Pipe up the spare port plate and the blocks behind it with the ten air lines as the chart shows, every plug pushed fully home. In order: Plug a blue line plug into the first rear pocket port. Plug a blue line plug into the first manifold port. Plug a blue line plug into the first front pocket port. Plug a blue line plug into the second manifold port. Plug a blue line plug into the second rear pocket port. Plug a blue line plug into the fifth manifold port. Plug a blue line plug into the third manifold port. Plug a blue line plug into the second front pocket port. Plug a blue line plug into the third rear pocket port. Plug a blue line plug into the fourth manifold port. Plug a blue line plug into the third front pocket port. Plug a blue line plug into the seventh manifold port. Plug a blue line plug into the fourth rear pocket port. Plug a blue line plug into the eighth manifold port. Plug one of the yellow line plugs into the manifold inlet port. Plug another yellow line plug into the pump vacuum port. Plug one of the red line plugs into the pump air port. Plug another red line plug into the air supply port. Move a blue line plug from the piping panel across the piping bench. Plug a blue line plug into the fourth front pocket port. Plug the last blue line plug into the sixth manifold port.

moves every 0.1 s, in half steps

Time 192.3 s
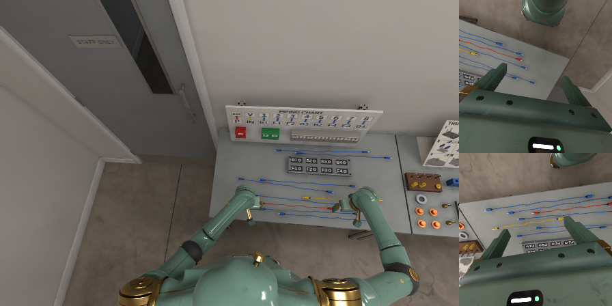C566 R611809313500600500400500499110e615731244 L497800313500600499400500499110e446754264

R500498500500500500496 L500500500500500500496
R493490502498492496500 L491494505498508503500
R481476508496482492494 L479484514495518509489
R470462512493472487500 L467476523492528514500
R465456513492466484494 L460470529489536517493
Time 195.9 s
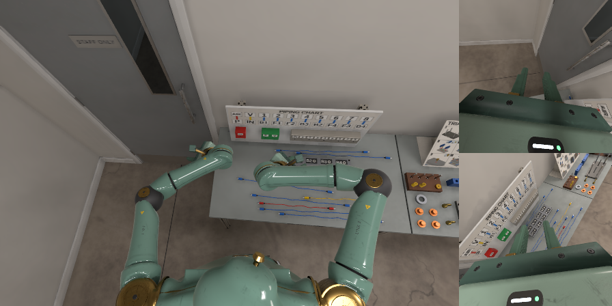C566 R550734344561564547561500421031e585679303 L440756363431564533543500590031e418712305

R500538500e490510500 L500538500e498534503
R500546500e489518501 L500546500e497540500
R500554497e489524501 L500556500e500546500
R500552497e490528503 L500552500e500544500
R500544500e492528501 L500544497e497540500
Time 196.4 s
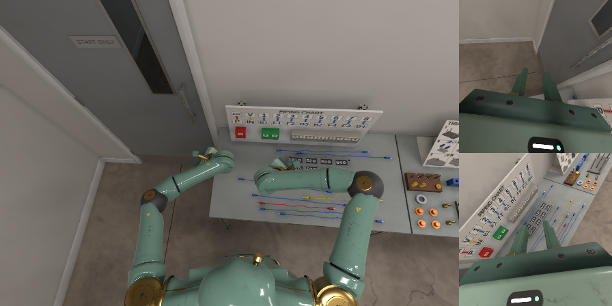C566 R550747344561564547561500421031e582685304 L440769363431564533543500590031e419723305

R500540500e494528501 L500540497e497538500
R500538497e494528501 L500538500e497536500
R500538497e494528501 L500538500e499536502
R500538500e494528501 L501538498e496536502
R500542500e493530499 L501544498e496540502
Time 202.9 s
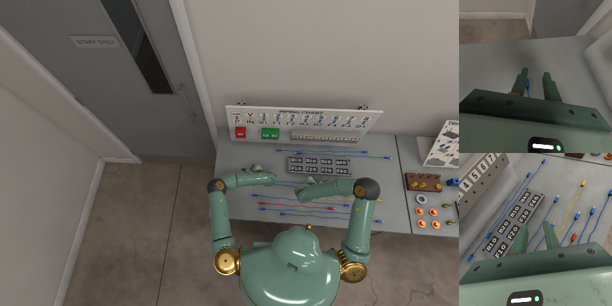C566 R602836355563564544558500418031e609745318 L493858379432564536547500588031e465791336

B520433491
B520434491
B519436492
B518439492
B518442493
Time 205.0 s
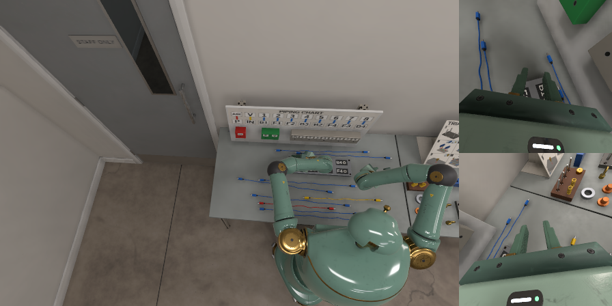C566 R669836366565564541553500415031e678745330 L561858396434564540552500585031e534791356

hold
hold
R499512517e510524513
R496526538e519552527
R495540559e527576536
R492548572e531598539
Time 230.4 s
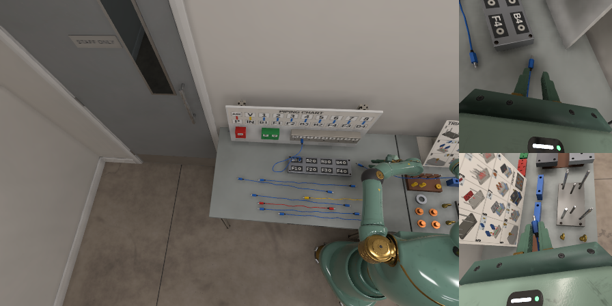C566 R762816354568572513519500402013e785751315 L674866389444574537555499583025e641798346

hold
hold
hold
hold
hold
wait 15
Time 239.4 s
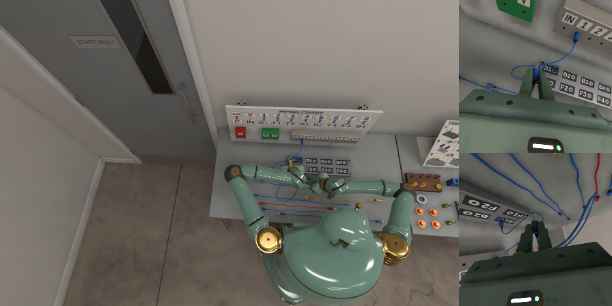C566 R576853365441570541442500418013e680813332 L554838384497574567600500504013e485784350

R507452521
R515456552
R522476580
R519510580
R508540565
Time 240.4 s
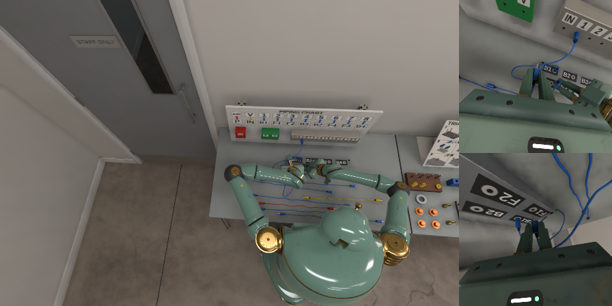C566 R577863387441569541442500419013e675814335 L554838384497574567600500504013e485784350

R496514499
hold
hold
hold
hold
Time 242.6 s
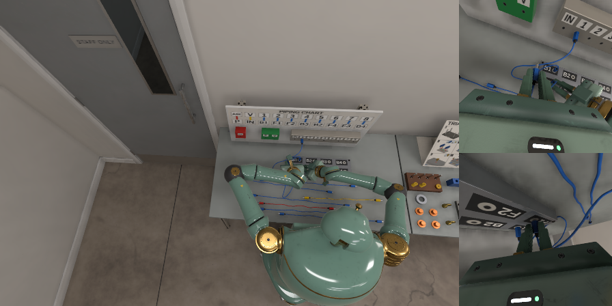C566 R576869387441569542442500419013e673819334 L554838383497574567600500504013e485784350

R498520499
R498520499
R498522499
R499500502500500500500
hold
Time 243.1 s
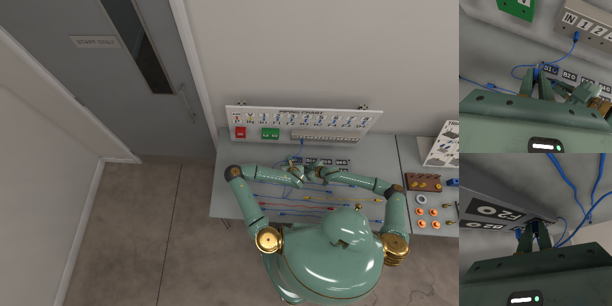C566 R576869387440568543442500419013e673820333 L554838384497574567600500504013e485784350

hold
hold
hold
hold
hold
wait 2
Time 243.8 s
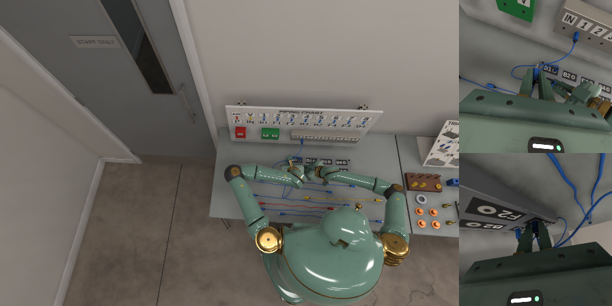C566 R576869387441568542442500419013e673820333 L554838383497574567600500504013e485784350

R500500500500500500515
R500500500500500500510
hold
hold
R502496497 L503500500
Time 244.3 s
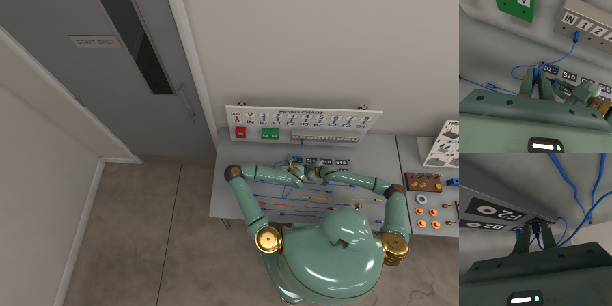C566 R576869387441568542442500418023e673820333 L554838384497574567600500504013e485784350

R514482488 L519502507500502500500
R529464479 L541504516500506500500
R546448467 L564506525500508500500
R557442458498498496500 L581508530500510500500
R569452453493496482500 L587508534500512500500
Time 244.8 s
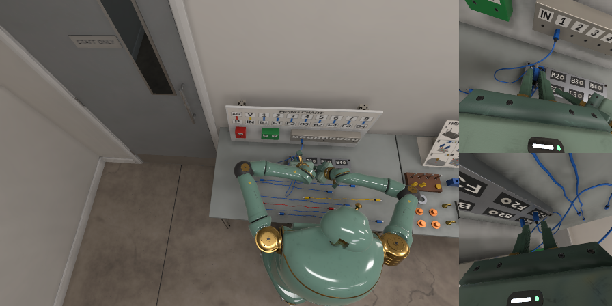C566 R587858379442570542442501418023e684813329 L570840390501575567600501498013e496785354

R575472449486492469505 L585508538501512498500
R572494452482488458500 L571510542501510498500
R567506456481488453505 L556508548501508498500
R566512457480488451500 L536506555501506498500
R566512457478488450503 L519502560
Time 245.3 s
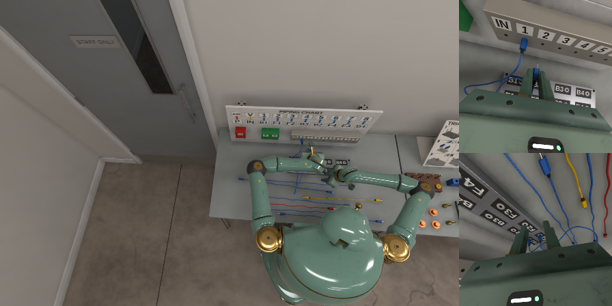C566 R606858367472593524453509412035e689797329 L585842403505575566600501491013e511790357

R567510459478488450500 L509502550
R567508459480488451503 L502502537
R569508457480488451500 L500500523
R569506457480488451503 L501498511
R569504460479488448500
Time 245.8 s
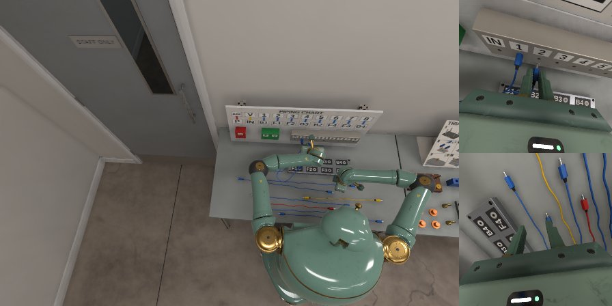C566 R625860356514599506467510406040e685785333 L586843411506574567600500491013e513792358

R569502460479488448503
R568502461480488451500
R568500461480488451503
R567498463481488453500
R563498465483490454500
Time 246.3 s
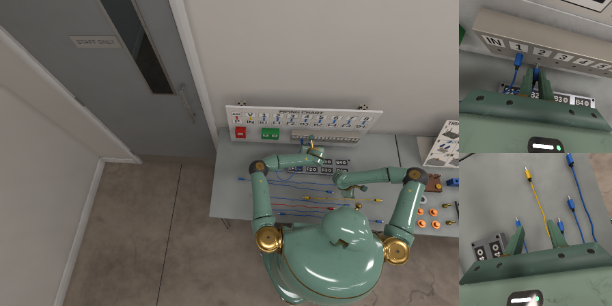C566 R643861346555583493482504402046e675777338 L586843411506574567600500491013e513792358

R550498471485492461500
R537496478489494471500
R520496487492496484500
R506498495496498495503
hold
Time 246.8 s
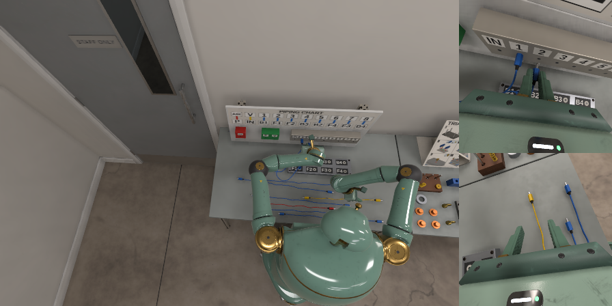C566 R649860342569572490486500401049e668775341 L586843411506574567600500491013e513792358

R500500500
hold
hold
hold
hold
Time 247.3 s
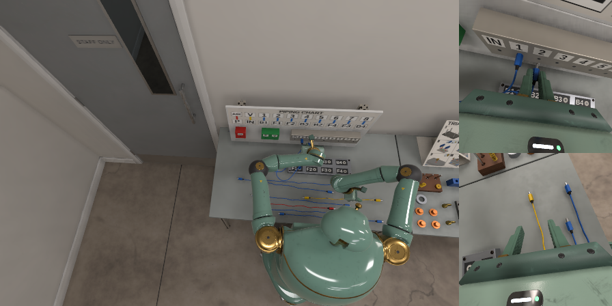C566 R649860342569572490486500401049e668775341 L586843411506574567600500491013e513792358

hold
R500500497
hold
R501500498
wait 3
L500500500
L503500502
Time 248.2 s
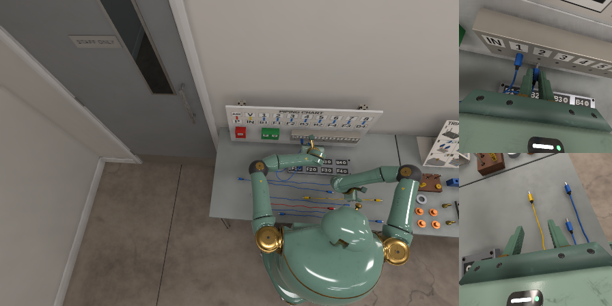C566 R650861342569572490486500401049e668776341 L586843411506574567600500491013e513792358

L504500505
L501498508
L500498510
L500498510
L501498508
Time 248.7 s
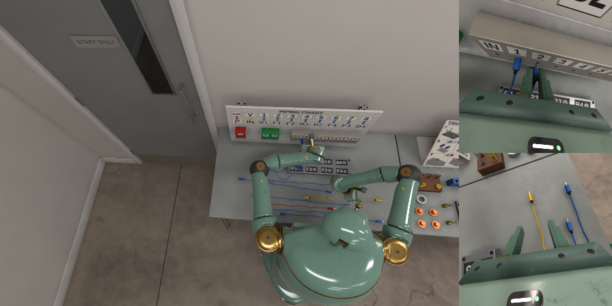C566 R650861342569572490486500401049e668776341 L586843414506574567600500491013e514792358

L501498508
L500500510
L500500513
L500500513
L500500513
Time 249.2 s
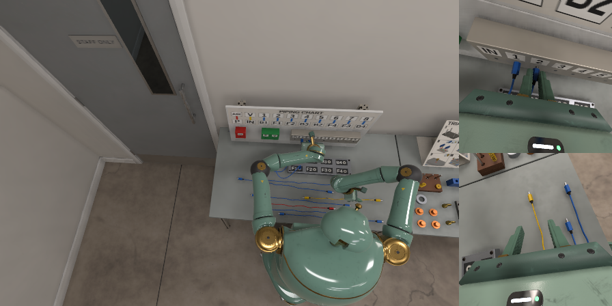C566 R650860342569572490486500401049e668776341 L587843416506575566600500491013e515792358

L501500516
L501500518
L500500520
L500500500500500500500
hold
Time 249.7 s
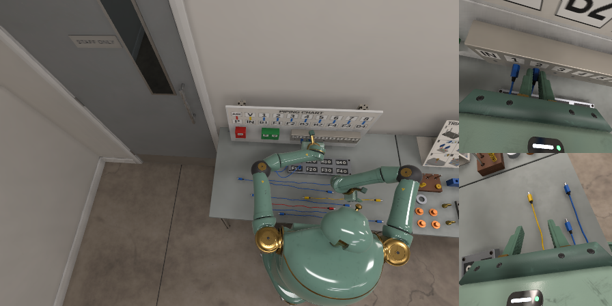C566 R650861342569572490486500401049e668776341 L587843417506575566600500491013e516793358

hold
hold
hold
hold
hold
hold
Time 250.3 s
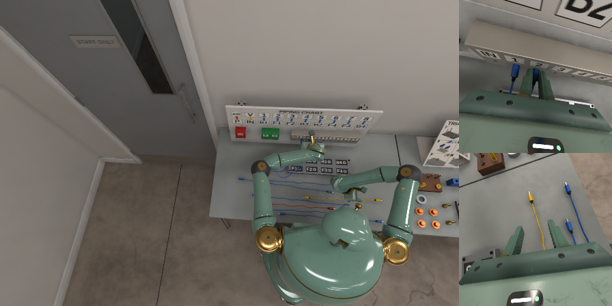C566 R650861342569572490486500401049e668776341 L587843417506575566600500491013e516793358

L500500503500500500514
L500500503500500500510
hold
hold
hold
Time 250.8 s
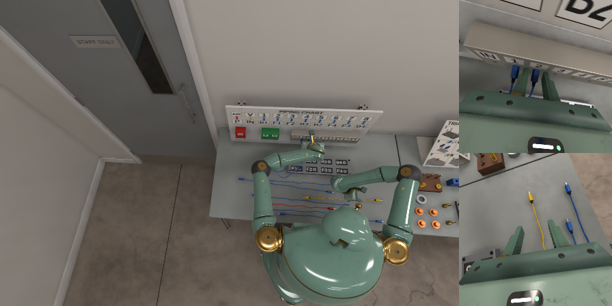C566 R650861342569572490486500401049e668776341 L587843417506575566600500491027e516793358

L500500497
L499496494
L499480482
L493462467500498500500
L474456449500490500500
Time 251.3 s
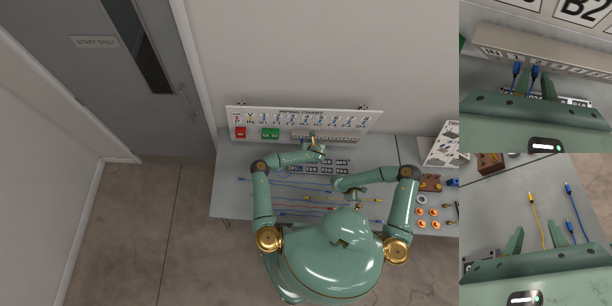C566 R650861342569572490486500401049e668776341 L586839413506575566600500491023e514790358

L450464441500480500504
L424492448500470500500
L405518459499460502503
L397532466499454502500
R497498500500500503500 L397534466499454502503
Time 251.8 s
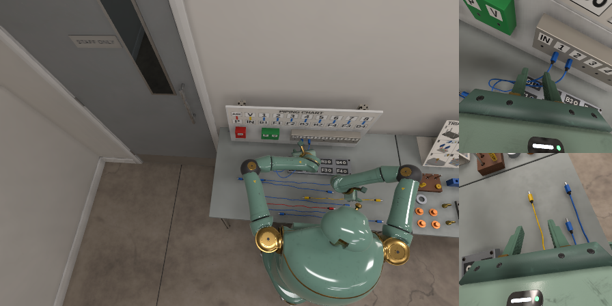C566 R650861342569572490486500401049e668776341 L566838401487575565598500521031e503785356

R479494504501500511500 L399534465499454502500
R457490510504500521500 L397534463499454502503
R432484516506500532500 L396534465499452502500
R414482522506500538500 L396534465499452502503
R409488526504500528500 L397534463499454502500
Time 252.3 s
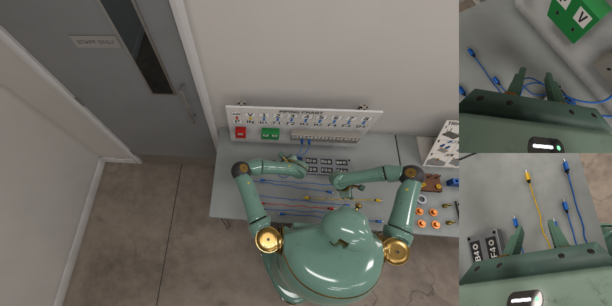C566 R636858345551586493486500401049e670775340 L538848391461575554581500559039e492783353

R408496525502500514500e447512522 L398534462500454500503
R410510524499500492500 L397534460500454500500
R419522523497500475500 L397534460499454502503
R428528521496498466500 L399534460499454502500
R439532516497500465500 L401532461499454502503
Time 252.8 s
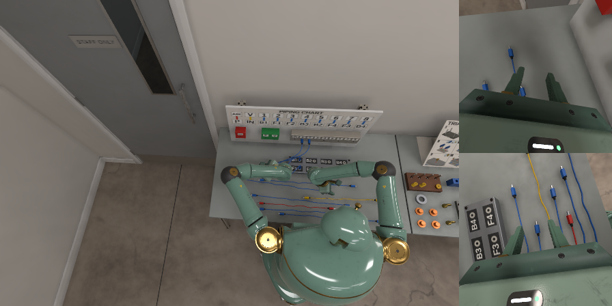C566 R613861352560580491486499401049e641779347 L511857381442575533550500587045e480784347

R463536509498500476500 L407532463500456500500
R485534503500498490500e463544499 L419536465500460500500
R499522502e496534502 L448536475499474502500
R503508500500500500500 L476532489499488502500
L491522495
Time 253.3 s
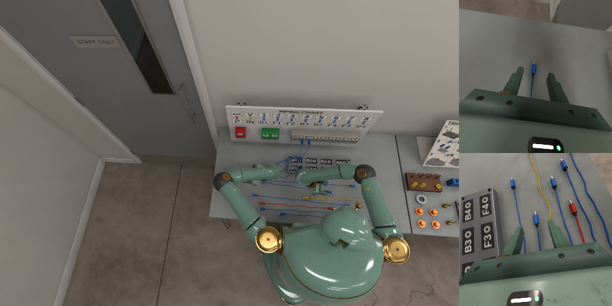C566 R608868353569572490486499401049e629787347 L493866374435574515523500597048e472788342

R500498500 L497512498500498500500
hold
hold
hold
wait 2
R521514496500502500474 L485516503500496500474
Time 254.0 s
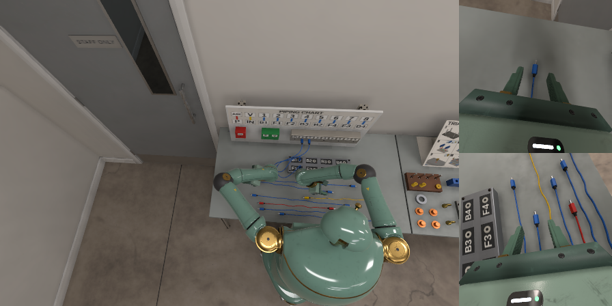C566 R608868353569572490486500401049e629787347 L493868373435574514522500598048e472789342

R541530493501504498473 L472534506503490500500
R538540494501504498500 L475542506
R526542495 L484540505500498500500
R512530497 L492528501
R504516498502500501478 L498514499500500500478
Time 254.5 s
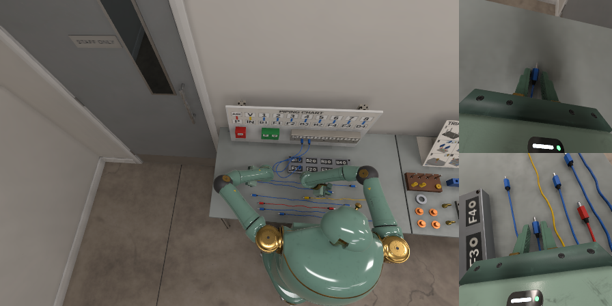C566 R616877352569571489484500401022e634794347 L487878375434574511517500599022e471795341

L501504498
hold
hold
R500498500 L501498498
R494474501 L505476496
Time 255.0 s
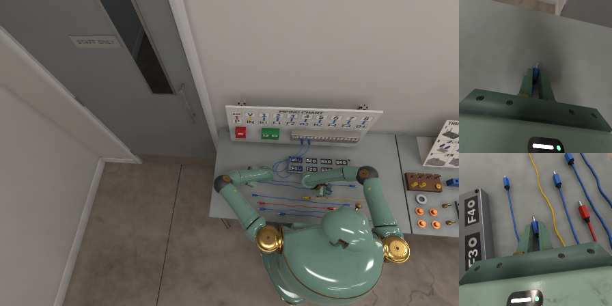C566 R616877352569572489484501401013e634794347 L488878375434574511517500599013e471795342

R488446503500502503500 L515450497
R481428508507506518500 L537432498500508500500
R480428513513508533500 L558430500500520500500
R482442517515510542500e589460493 L582442505500532500500
R485456519519512547500 L594458509499540502500
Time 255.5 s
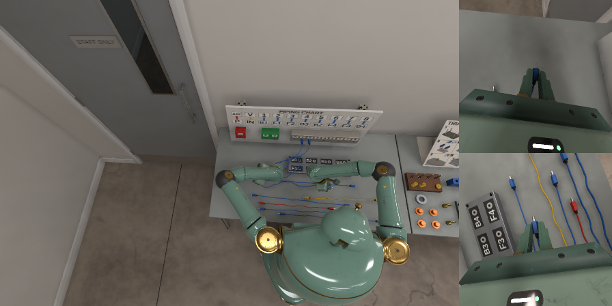C566 R611860356547588494477506403013e646780347 L503861375438574524535500594013e475786344

R487466523520512549500 L599466509500544503500
R488468526520512549500 L602468508500544500500
R487470533519512550500 L602468508500544500500
R488474539519512550500 L602468508500544500500
R487478546520512549500 L604468507501546498500
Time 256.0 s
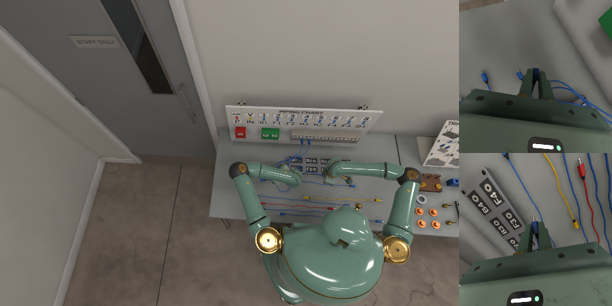C566 R607852365502600509462509408013e672782340 L531853378452574547570500571013e490781352

R488482551520510549500 L604468507501546498500
R489486560522510550500 L604468507500544500500
R491490567522512550500 L604468507500544500500e543506513
R492494572521512552500 L604468507501546498500e540512511
R491498577521512552500 L605468505501546498500e538512509
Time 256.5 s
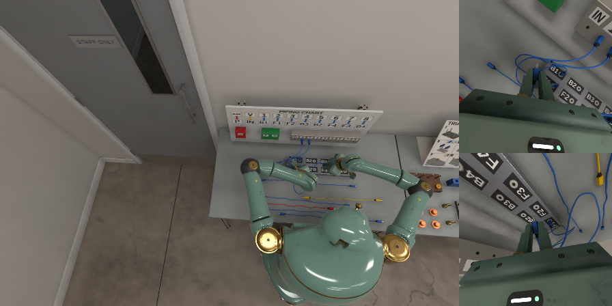C566 R604849383460587529449505414013e688796331 L559844380476574563594500535013e503781356

R490508575522512547500 L602468505500544500500e539514508
R486522570518510542500 L596470503500540500500
R484544551514508528500 L577476502501534498500
R481560531507504513500 L556480503501526498500
R479558517 L529490502501514498500
